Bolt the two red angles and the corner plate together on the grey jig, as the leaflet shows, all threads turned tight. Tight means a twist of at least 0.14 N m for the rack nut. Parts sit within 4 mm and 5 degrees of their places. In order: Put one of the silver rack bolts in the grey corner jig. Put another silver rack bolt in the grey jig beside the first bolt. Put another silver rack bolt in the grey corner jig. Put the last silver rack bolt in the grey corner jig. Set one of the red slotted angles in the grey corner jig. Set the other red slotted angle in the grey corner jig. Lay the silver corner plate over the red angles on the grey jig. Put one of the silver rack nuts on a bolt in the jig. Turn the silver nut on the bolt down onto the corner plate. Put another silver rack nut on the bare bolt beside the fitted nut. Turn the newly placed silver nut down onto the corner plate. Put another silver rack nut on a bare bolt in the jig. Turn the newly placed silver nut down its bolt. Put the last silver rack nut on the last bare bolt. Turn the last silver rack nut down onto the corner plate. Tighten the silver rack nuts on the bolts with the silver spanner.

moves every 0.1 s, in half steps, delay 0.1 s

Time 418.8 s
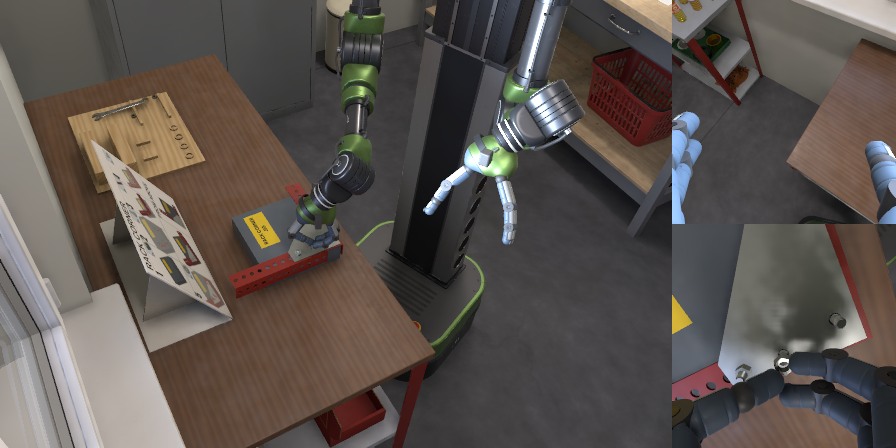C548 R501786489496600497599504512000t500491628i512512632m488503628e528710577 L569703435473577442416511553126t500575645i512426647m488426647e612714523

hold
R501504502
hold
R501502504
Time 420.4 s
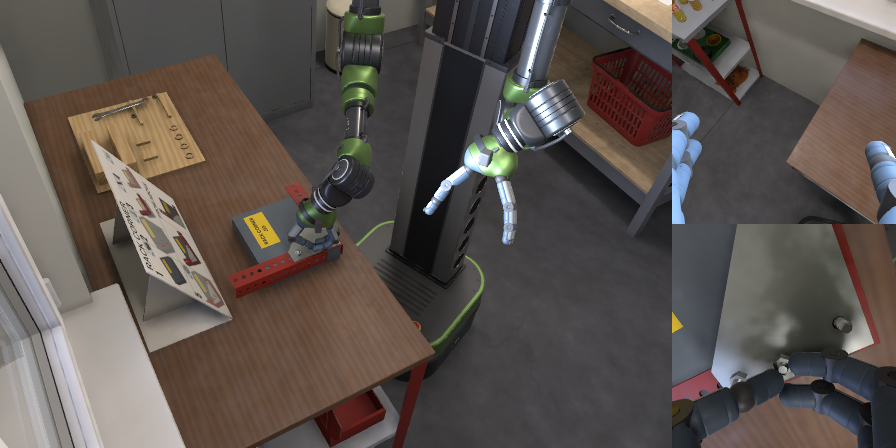C548 R501789489496600497599504512000t500491629i512512631m488503628e528710576 L569703435473577442416511553126t500575645i512426647m488426647e612714523

hold
R497502503500540494500t500505497i500492496m500499500
R494502502503580491500t500507496i500491495m500498499
R493502504503616491500
R493502504502632493500i500490495
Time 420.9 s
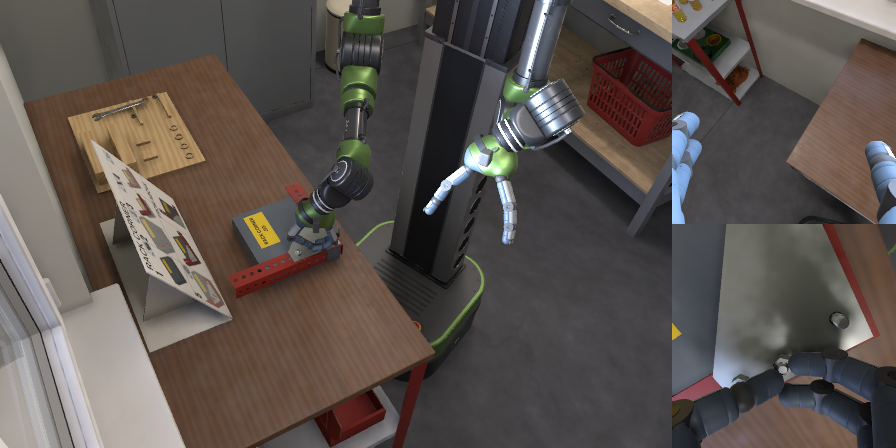C548 R501789489497600497600503505000t500491629i512512631m488503628e527709573 L569703435473577442416511553126t500575645i512426647m488426647e612714523

R494502506501638497500
R494502508502640499500
R497502509502640499500
R497502509502640499500
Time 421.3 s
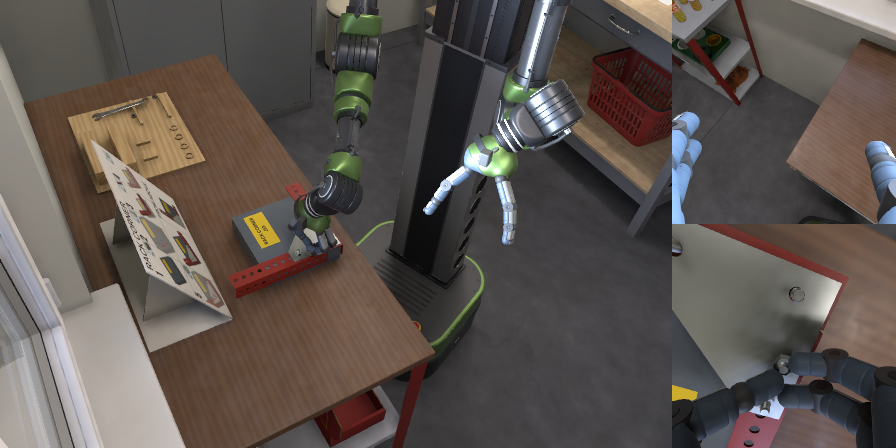C548 R500789489500600498576499435000t500491628i512512631m488502628e524702559 L569703435473577442416511553126t500575645i512426647m488426647e612714523

R497502511501640497500
R499502511503634497500t500505497i500492496
R501502508503602497500t500502499i500497499
R500500506504564499500t500499500i500501500m500501500
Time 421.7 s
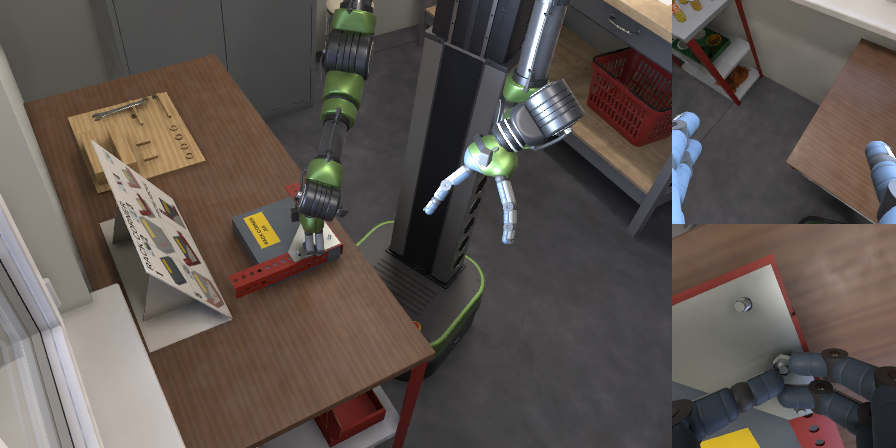C548 R500789490500600498515498401000t500491628i512512631m488502628e518695550 L569703435473577442416511553126t500575645i512426647m488426647e612714523

R501500504502530499500t500498500i500503500m500503500
R501500504500504500500t500496500i500504500m500504500
R503500501500462500500t500495500i500505500m500505500
R502500499498422501500t500493502i500503500m500510502
